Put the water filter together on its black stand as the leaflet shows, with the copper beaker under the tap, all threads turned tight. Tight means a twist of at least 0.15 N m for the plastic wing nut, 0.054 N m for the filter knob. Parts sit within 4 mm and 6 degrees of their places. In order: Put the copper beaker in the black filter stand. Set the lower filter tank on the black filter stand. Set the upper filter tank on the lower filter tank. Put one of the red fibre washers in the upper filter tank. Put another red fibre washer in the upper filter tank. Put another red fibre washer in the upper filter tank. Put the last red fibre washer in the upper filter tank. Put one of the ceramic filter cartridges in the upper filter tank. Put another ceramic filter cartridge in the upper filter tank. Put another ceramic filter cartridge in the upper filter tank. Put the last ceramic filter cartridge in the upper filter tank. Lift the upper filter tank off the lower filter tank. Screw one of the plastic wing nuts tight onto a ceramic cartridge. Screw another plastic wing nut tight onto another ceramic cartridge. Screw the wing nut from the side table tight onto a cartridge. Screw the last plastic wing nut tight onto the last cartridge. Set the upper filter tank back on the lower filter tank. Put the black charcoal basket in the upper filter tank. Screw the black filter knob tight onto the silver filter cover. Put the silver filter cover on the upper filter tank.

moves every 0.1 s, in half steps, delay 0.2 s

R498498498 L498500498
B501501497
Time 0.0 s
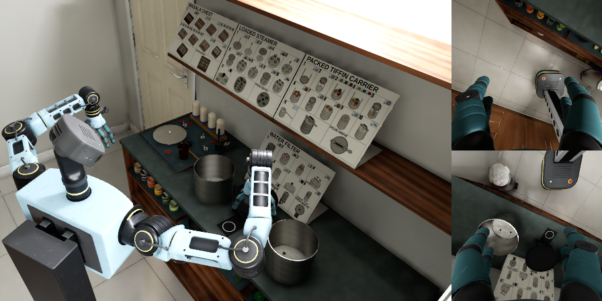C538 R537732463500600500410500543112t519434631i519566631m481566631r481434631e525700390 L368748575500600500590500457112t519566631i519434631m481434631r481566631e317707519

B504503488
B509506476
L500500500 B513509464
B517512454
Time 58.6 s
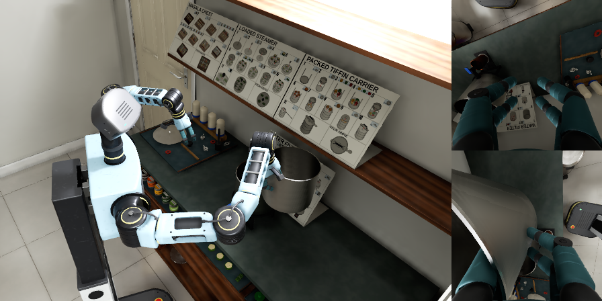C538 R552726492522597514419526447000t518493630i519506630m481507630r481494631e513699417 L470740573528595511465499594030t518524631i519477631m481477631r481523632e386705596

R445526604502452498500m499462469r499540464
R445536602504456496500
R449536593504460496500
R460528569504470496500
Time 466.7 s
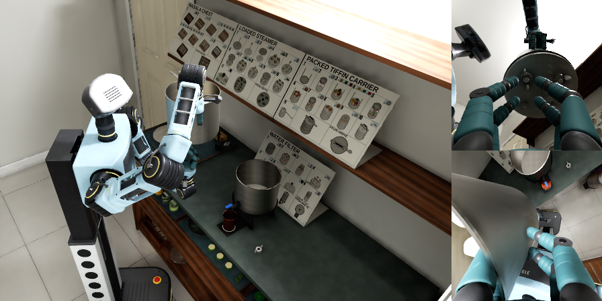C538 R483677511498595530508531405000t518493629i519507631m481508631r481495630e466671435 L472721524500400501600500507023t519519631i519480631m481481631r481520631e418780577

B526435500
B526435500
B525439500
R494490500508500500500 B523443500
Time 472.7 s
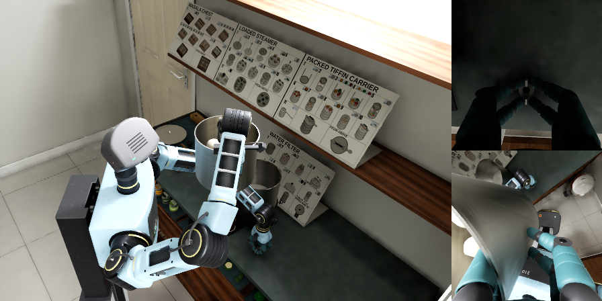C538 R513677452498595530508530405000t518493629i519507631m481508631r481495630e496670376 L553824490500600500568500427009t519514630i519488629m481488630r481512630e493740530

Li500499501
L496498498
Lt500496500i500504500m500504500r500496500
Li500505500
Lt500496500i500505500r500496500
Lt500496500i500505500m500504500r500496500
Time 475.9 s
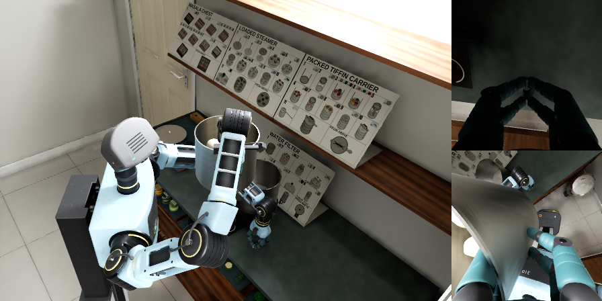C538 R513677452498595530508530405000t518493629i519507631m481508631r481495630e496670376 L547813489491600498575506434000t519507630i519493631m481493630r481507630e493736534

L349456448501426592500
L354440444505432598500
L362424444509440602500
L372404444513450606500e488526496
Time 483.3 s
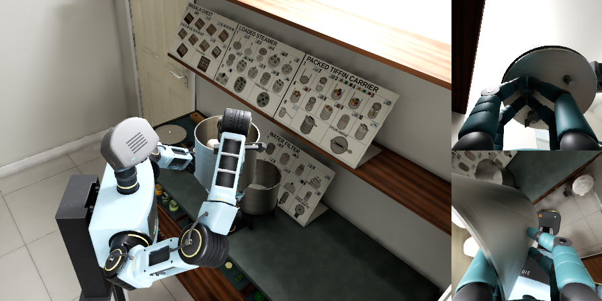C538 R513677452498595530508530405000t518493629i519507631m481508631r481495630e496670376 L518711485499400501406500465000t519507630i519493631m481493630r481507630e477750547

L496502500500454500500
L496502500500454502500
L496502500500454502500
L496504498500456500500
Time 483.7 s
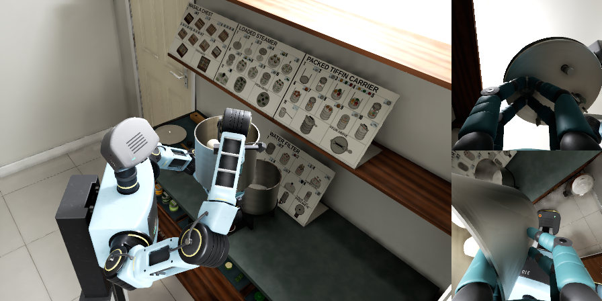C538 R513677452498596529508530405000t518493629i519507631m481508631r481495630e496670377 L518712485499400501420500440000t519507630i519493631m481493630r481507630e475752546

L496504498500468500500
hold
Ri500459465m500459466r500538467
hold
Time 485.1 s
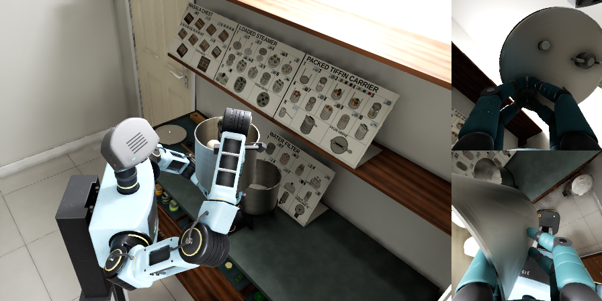C538 R513678452498596529508529405000t518493629i519507631m481508631r481495630e496670377 L518712485499400502490498400000t519507630i519493631m481493630r481507630e472758544

L496504500500362502500
L496502500500364502500
L496504500500364502500e477530479
L496504500500362502500
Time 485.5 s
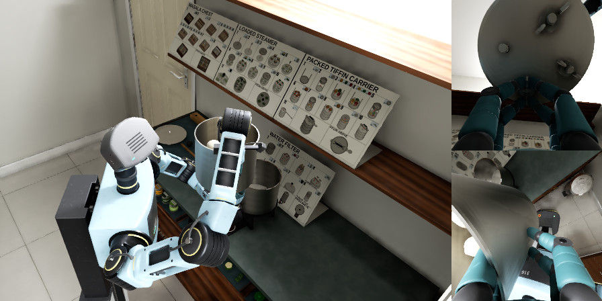C538 R513678452498596529508529405000t518493629i519507631m481508631r481495630e496670377 L518712485499400501565498424000t519507630i519493631m481493630r481507630e468762542

L496504500500362502500
L496502500498362502500e473532469
L496502500498362502500
L496502498500362502500
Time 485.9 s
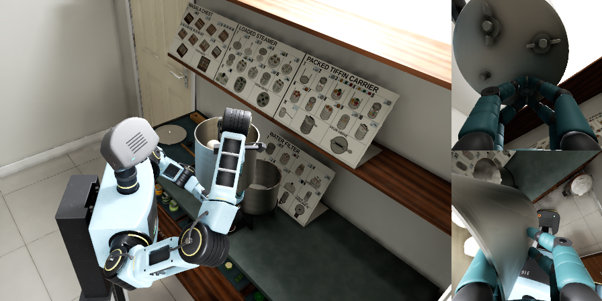C538 R513678452498596529508529405000t518493629i519507631m481508631r481495630e496670377 L518712485499400501600499494000t519507630i519493631m481493630r481507630e464767538

L496504500500362502500e471530461
L496504500500364502500
L496504500498364502500t500487493i500523486
L498504500498364502500e469528449
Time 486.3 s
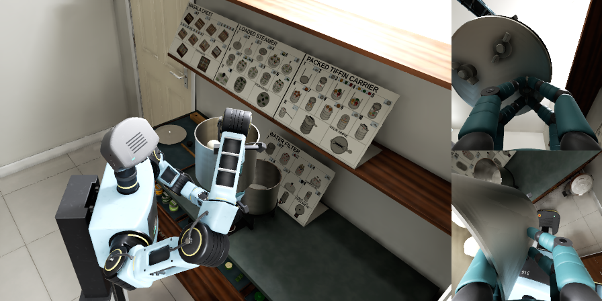C538 R513678452498596529508529405000t518493629i519507631m481508631r481495630e496670377 L518712485499400501574500567000t519507630i519493631m481493630r481507630e459773532

L498504500498362502500
L496502500498362502500
L496502500498362502500e470522437
L496502500498362502500e466520421
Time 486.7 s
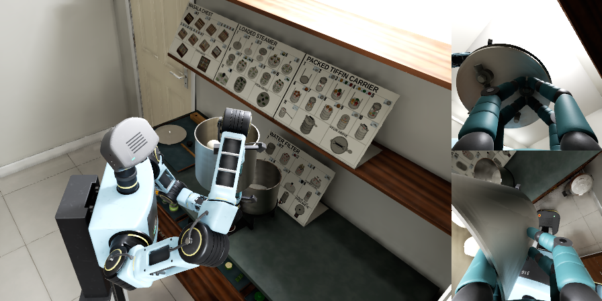C538 R513678452498596529508529405000t518493629i519507631m481508631r481495630e496670377 L518712485499400501504501600000t519507630i519493631m481493630r481507630e454777524

L496502500498370502500e461516395
L496504500498408502500
L498504500500450502500
hold
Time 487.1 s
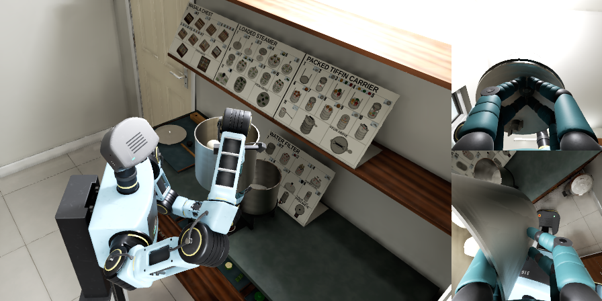C538 R513678452498596529509529405000t518493629i519507631m481508631r481495630e496670377 L518712485499400501431502572000t519507630i519493631m481493630r481507630e448781511

Le498500488
R496486498
hold
hold
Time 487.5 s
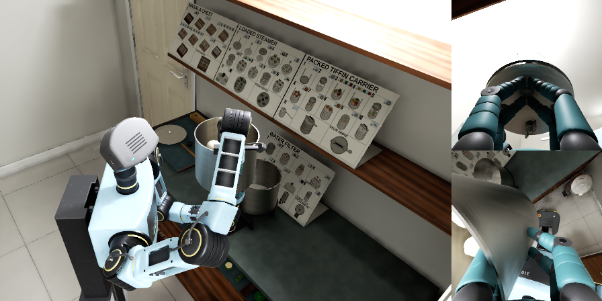C538 R513678452498596529508529405000t518493629i519507631m481508631r481495630e496670377 L518712485500400501417501555000t519507630i519493631m481493630r481507630e446781505

hold
L496494500
L496486502500510500500e502500488
L496484502500550498500e508500504
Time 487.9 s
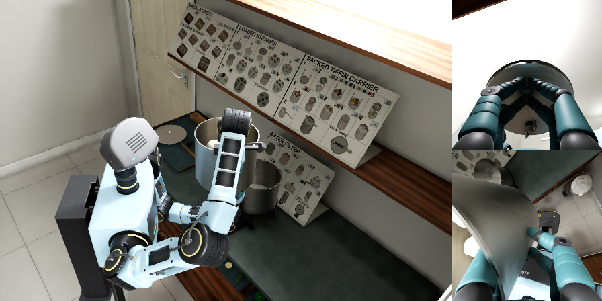C538 R513678452498596529508529405000t518493629i519507631m481508631r481495630e496670377 L518712485500400501417501555000t519507630i519493631m481493630r481507630e445782504

L494490502500596498500e515498532
L496494500500632498500e524496563
L496498500500646498500
L496498500500648498500
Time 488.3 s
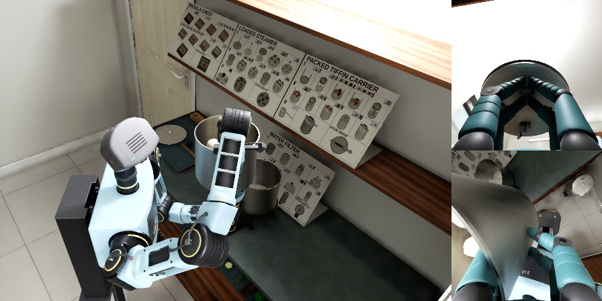C538 R513677451498595530508530405000t518493629i519507631m481508631r481495630e496670376 L518710485499400501432501573000t519507630i519493631m481493630r481507630e446782504

L496498500502648498500e534480577
L496498500502648498500
L496498498502650498500
L496498498500650498500e538470563
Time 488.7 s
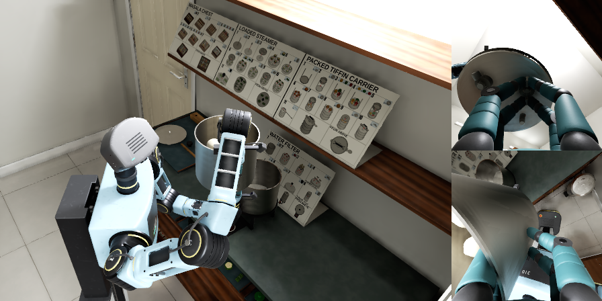C538 R513677452498595530508530405000t518493629i519507631m481508631r481495630e496670376 L518710485500400502510502599000t519507630i519493630m481493630r481507630e450780517

L496496498500648498500
L496498500500648498500
L496498500502648496500
L496498500502650496500e539464545
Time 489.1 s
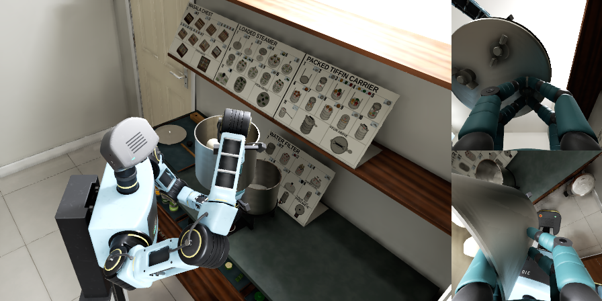C538 R513677451498595530508530405000t518493629i519507631m481508631r481495630e496670376 L518710485500400502583501556000t519507630i519493630m481493630r481507630e456775528

L496496498502650496500
L496496498502648498500
L496496498500648498500e533462531
L496498498500648498500
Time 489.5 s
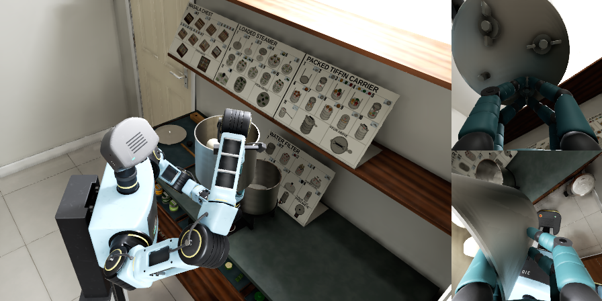C538 R513677452498595530508530405000t518493629i519507631m481508631r481495630e496671376 L518710486500400501596499472000t519507630i519493630m481493630r481507630e462770536

L496498498500650498500
L496498498500650496500
L496496500500650496500e529466519
L496496498500650498500
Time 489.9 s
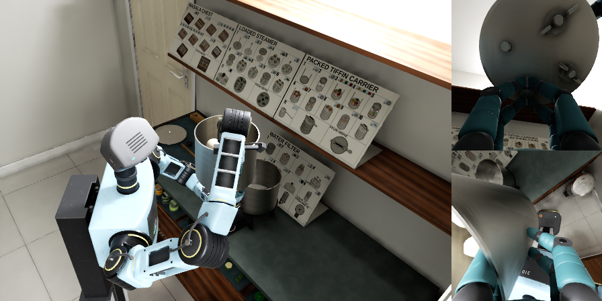C538 R513677452498595530508530405000t518493629i519507631m481508631r481495630e496670376 L518710485500400501541499409000t519508630i519493630m481493630r481507630e467764541

L496498498502648498500
L496498498502648498500
L496498498500648498500e526468511
L496496498500650498500
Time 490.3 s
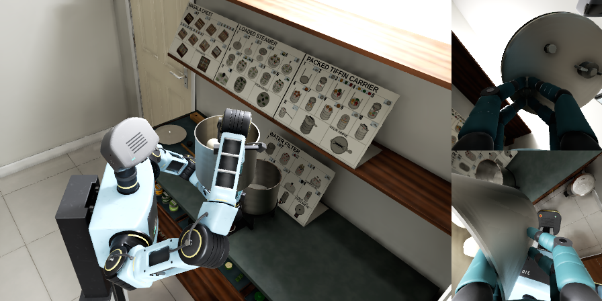C538 R513677452498595530508530405000t518493629i519507631m481508631r481495630e496670376 L518710486500400501456499410000t519508630i519493630m481493630r481507630e471758544

L496496498500650498500
L496496498500650498500
L494498498500650498500e522470505
L494498498500650498500
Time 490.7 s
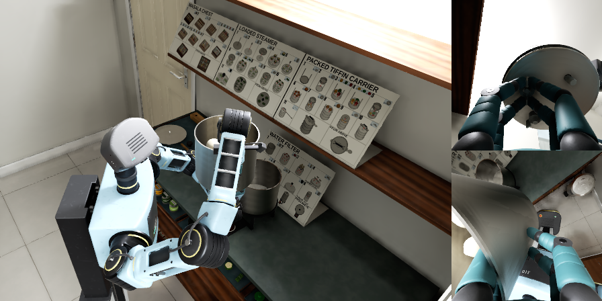C538 R513677452498595530508530405000t518493629i519507631m481508631r481495630e496671376 L518710486500400501403500476000t519508630i519493630m481493630r481507630e475753546

L496498498500642498500
L496498498500600498500
L496498500500554498500
hold
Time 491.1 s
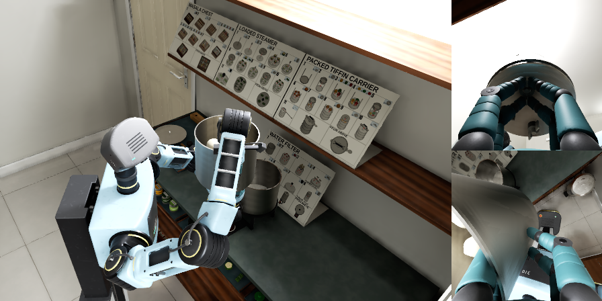C538 R513677452498595530508530405000t518493629i519507631m481508631r481495630e496670376 L518710485500400501419501559000t519508630i519493630m481493630r481507630e478748547

hold
hold
hold
L496506498
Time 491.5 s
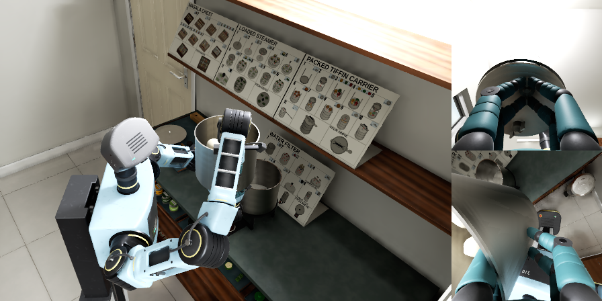C538 R513677452498595530508530405000t518493629i519507631m481508631r481495630e496671376 L518710486499400501435502576000t519508630i519493630m481493630r481507630e478747547

L496514498500492500500
L496514498500456502500
L496508498500412502500e492516494
L496504498500378502500e488520494
L496502500500364502500
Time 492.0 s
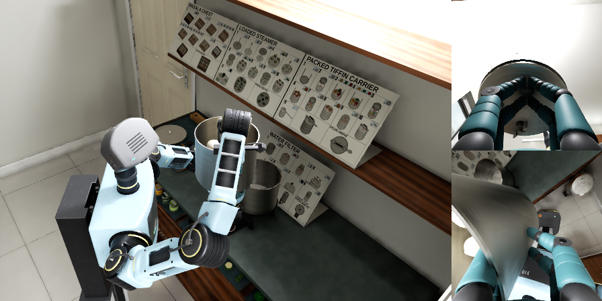C538 R513678452498596529508529405000t518493629i519507631m481508631r481495630e496671376 L518712485500400501426501568000t519507630i519493630m481493630r481507630e478748547

L496504500500360502500
L496504500500360502500
L496504500500360500500e484526490
L496502498500360500500t500487494i500522487r500478487
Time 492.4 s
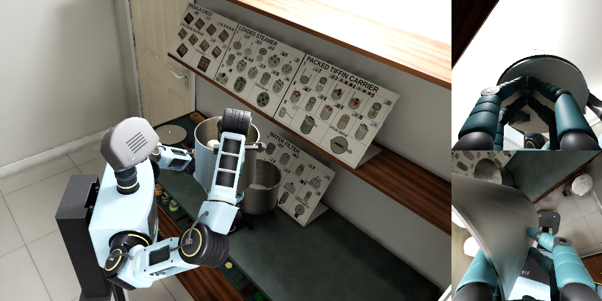C538 R513678452498596529508529405000t518493629i519507631m481508631r481495630e496670377 L518712485500400501400500497000t519508630i519493630m481493630r481507630e475752546

L498502500500360502500
L496502498500360502500
L496502500500362502500e480528485
L496504500500362502500
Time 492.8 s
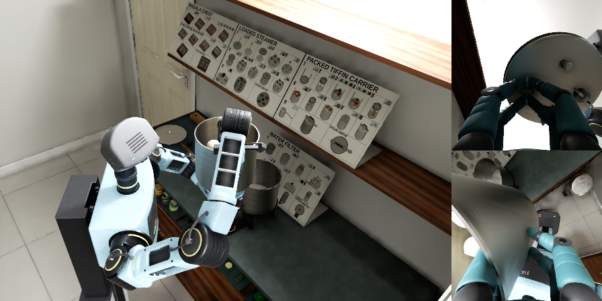C538 R513678452498596529508529405000t518493629i519507631m481508631r481495630e496670377 L518712485500400501433499426000t518508630i519493630m481493630r481507630e472757545

L496504500500360502500
L496504500500360502500e479530481
L496502500500360502500
L496502500500360502500
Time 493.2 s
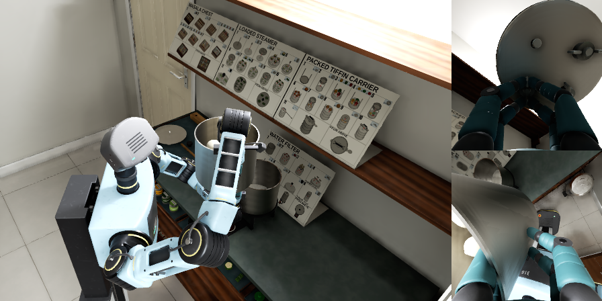C538 R513678452498596529508529405000t518493629i519507631m481508631r481495630e496670377 L518712485499400501506499400000t519508630i519493630m481493630r481507630e468761542

L496502500498360502500
L496502498500360502500e475530471
L496502498500360502500
L496502500500360502500
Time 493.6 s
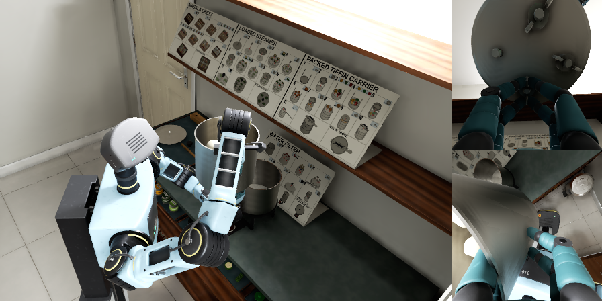C538 R513678452498596529508529405000t518493629i519507631m481508631r481495630e496670377 L518712485499400502576498435000t519508630i519493630m481493630r481507630e464767539

L496504500500360502500
L496504500500360502500e471530459
L496504500500360502500
L496502500498360502500
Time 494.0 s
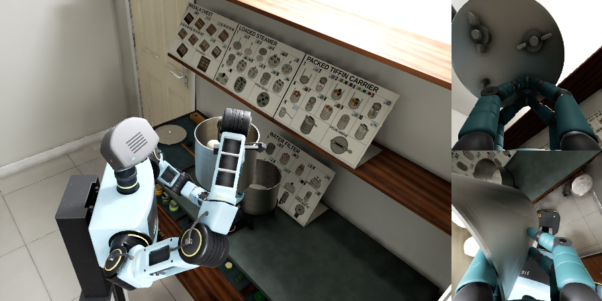C538 R513678452498596529508529405000t518493629i519507631m481508631r481495630e496670377 L518712485499400501599499510000t519508630i519493630m481493630r481507630e459772533

L498502500498360502500
L498502500498360502500e470526443
L498502500500360504500
L496504500500360504500
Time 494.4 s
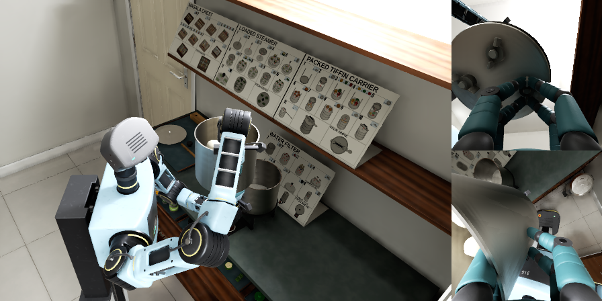C538 R513678452498596529508529405000t518493629i519507631m481508631r481495630e496670377 L518712485499400502561500579000t519508630i519493631m481493630r481507630e454777525

L496504500498360504500
L496504500498360502500e474512429
L496502500498360502500
L498502500500368502500
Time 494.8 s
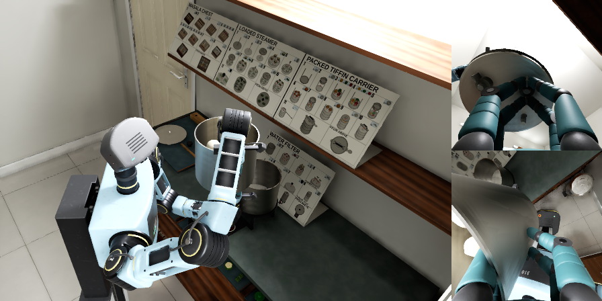C538 R513678452498596529508529405000t518493629i519507631m481508631r481495630e496670377 L518712485499400501485501599000t519507630i519493631m481493630r481507630e449781514

L498502500500406502500
L496504500500448502500
L496504502
hold
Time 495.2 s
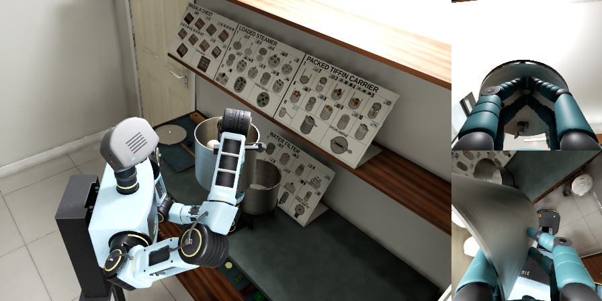C538 R513678452498596529508529405000t518493629i519507631m481508631r481495630e496670377 L518712485500400501427501568000t518507630i519493631m481493630r481507630e445782503

hold
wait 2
L496494500
L496486500500508498500
L496486500500548498500
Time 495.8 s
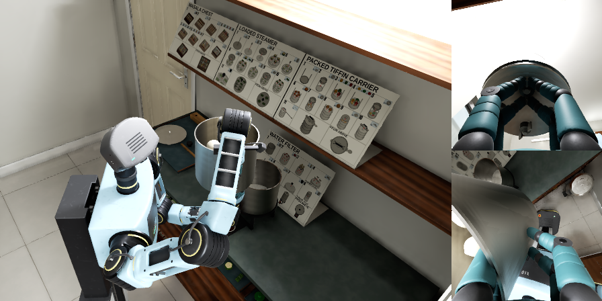C538 R513678452498596529508529405000t518493629i519507631m481508631r481495630e496670377 L518712485500400501424501565000t518507630i519493631m481493630r481507630e445782501

L496492500500592498500e522498557
L496496500502628498500e528494577
L496498500502642498500
L496498502502646498500
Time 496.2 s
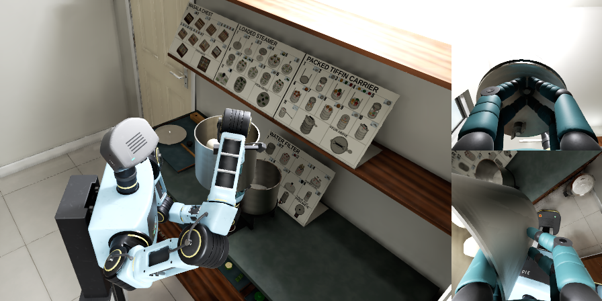C538 R513677451498595530508530405000t518493629i519507631m481508631r481495630e496670376 L518710485499400502440502580000t518508630i519493630m481493630r481507630e446782505

L496498500500646498500e534480573
L496498498500646498500
L496498498502646498500
L496498500502646498500
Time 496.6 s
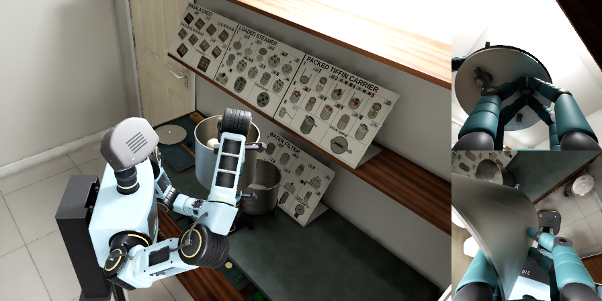C538 R513677452498595530508530405000t518493629i519507631m481508631r481495630e496670376 L518710486500400501519501598000t518508630i519493631m481493630r481507630e451780518

L496498500502646498500e538468557
L496498500500646498500
L496498498500646498500
L496496498500646496500e537462541
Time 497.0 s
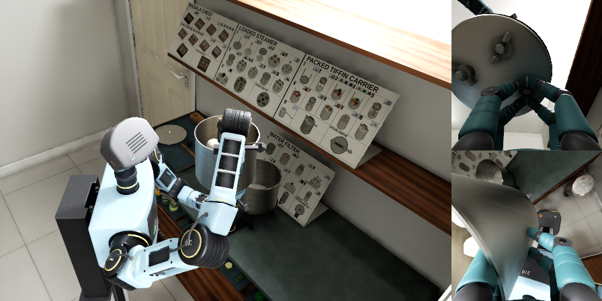C538 R513677451498595530508530405000t518493629i519507631m481508631r481495630e496670376 L518710485500400501587501549000t518508630i519493631m481493630r481507630e456775529

L496496498500646496500
L496496498502646496500
L496498500502646498500
L496498500502646498500e531464529
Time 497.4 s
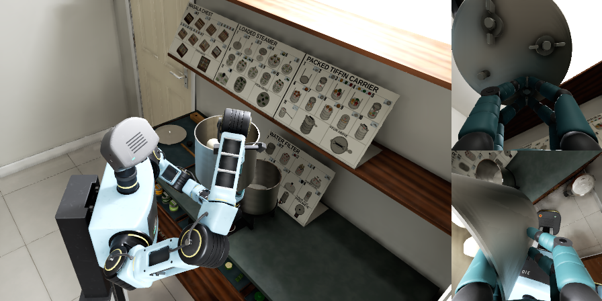C538 R513677452498595530508530405000t518493629i519507631m481508631r481495630e496670376 L518710485500400502594499467000t518508630i519493630m481493630r481507630e462769536

L496498498500646498500
L496498498500646498500
L496498498500646498500
L496498498500646498500e528466515
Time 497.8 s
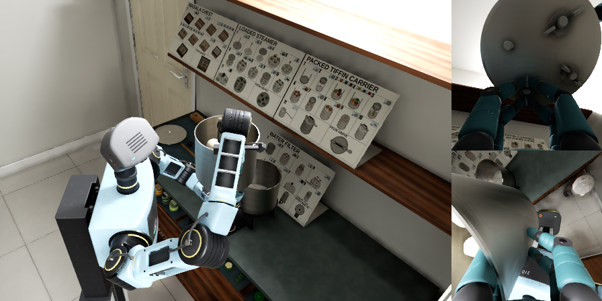C538 R513677452498595530508530405000t518493629i519507631m481508631r481495630e496670376 L518710486500400501537499407000t518508630i519493630m481493630r481507630e467763542

L494496498500646496500
L496496498500646496500
L496498498500646498500
L496498498502646498500e524470509
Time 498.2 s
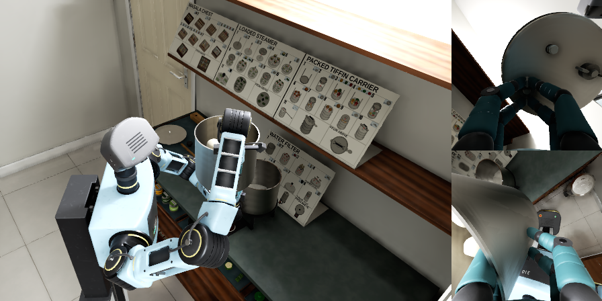C538 R513677452498595530508530405000t518493629i519507631m481508631r481495630e496670376 L518710486500400501454499411000t518508630i519493630m481493630r481507630e471758544

L496498498502646498500
L496496498500646498500
L496498498500648498500
L496498498500648498500e520472505
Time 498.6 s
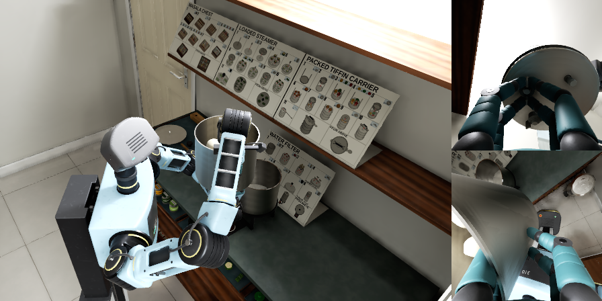C538 R513677452498595530508530405000t518493629i519507631m481508631r481495630e496670376 L518710486499400501403500477000t518508630i519493630m481493630r481507630e474753546

L496498498502640498500
L496496498500598498500
L496498498500552500500
hold
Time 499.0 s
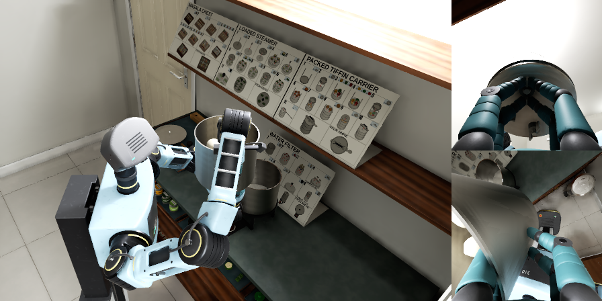C538 R513677452498595530508530405000t518493629i519507631m481508631r481495630e496670376 L518710486500400501419501558000t518508630i519493630m481493630r481507630e478749547

hold
hold
L494506498
L496514498500492498500
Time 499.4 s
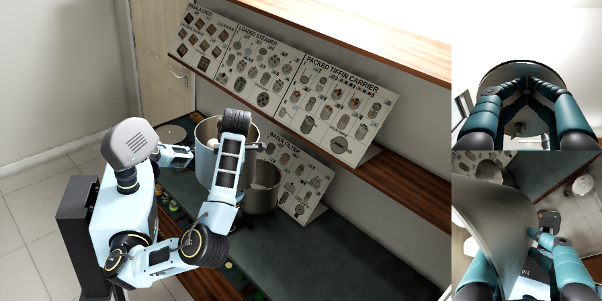C538 R513677452498595530508530405000t518493629i519507631m481508631r481495630e496670376 L518710485500400502434501575000t518508630i519493631m481493630r481507630e478748547

L496514498500456500500
L496510500500412500500
L496506500500380502500i500521488m500522487e488520496
L496504500500366502500
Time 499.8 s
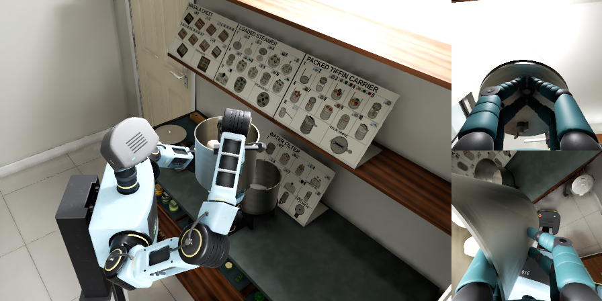C538 R513678452498596529508529405000t518493629i519507631m481508631r481495630e496670376 L518711485499400502425501566000t518507630i519493631m481493630r481507630e478748547

L496504500500362502500
L496504498500360502500
L496504500500360502500
L496504498500360502500e482526489
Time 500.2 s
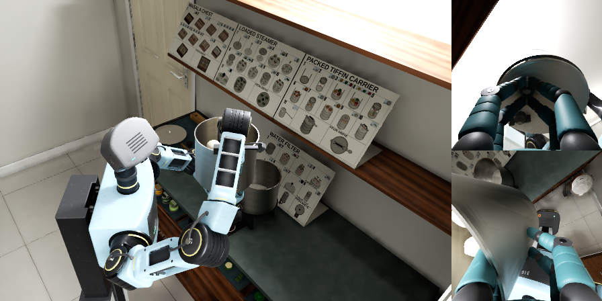C538 R513678452498596529509529405000t518493629i519507631m481508631r481495630e496670377 L518712485500400501400500497000t518508630i519493631m481493630r481507630e475752546

L496502500500360502500
L496502500500360502500
L498504500500360502500
L496504500500360502500e480528483
